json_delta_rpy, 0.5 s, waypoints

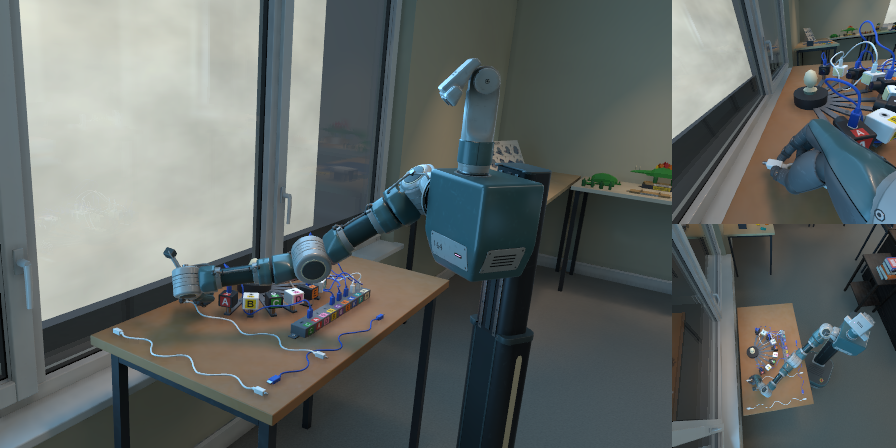R 570 -565 33, 27 -64 -72, -89 -45 6, 1, tips 19 34 124, 16 55 126, 6 44 66, -10 41 58, -21 40 53. Base. Camera 872 1021 714, -42 -87 -26, -91 41 7

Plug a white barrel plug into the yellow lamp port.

{"arm": {"position": {"x": -12.6, "y": 11.9, "z": 86.7}, "rotation": {"roll": 2.5, "pitch": 0.7, "yaw": 19.1}, "grip": 0.00, "thumb": {"thumb_x": 1.0, "thumb_y": 18.0, "thumb_z": -6.6}, "index": {"index_x": 3.3, "index_y": -17.4, "index_z": -7.4}, "middle": {"middle_x": 0.0, "middle_y": 1.0, "middle_z": -2.6}, "ring": {"ring_x": -0.1, "ring_y": 0.1, "ring_z": -0.2}, "little": {"little_x": 0.3, "little_y": 0.4, "little_z": -0.5}}, "base": {"forward": 0.2, "left": 0.4, "turn_left": 0.0}}
